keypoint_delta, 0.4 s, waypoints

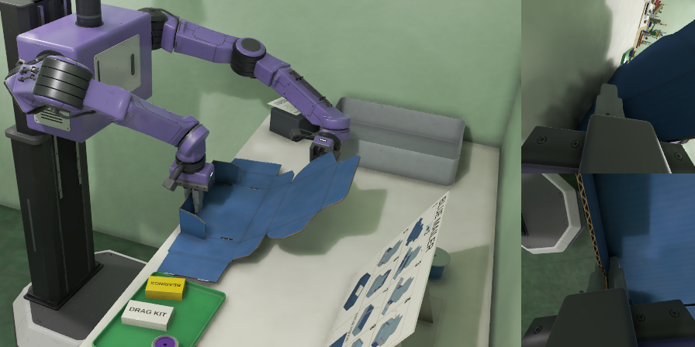R -102 883 1330, 7 99 15, 96 -2 -29, 7. L 175 836 1384, -37 35 -86, -13 -94 -32, 0. Base. Camera 1670, 3 51 86, 100 -7 0

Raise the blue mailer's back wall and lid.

R502520505499501490486502494 L444481513500499499500499498 B500500500
